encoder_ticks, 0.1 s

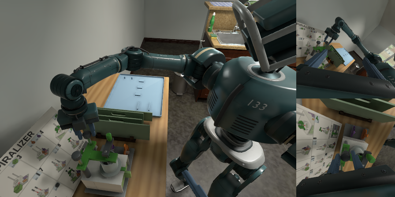R joints 99 27 -88 64 94 -98 -45, 581 -189 259, 1 1 -100, -99 13 -1, 34. L joints 56 33 -15 88 -58 85 -19, 483 135 423, -7 -99 -10, -91 2 42, 110. Torso joints 460. Base. Camera 537 190 715, -35 -66 -66, -89 46 1
3172,2360,1048,2778,3122,932,1535,34,2683,2418,1875,3052,1393,3016,1828,110,460,0,0,2048

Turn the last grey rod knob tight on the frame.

3177,2360,1041,2777,3127,935,1187,34,2685,2418,1875,3052,1394,3016,1830,110,459,0,0,2048
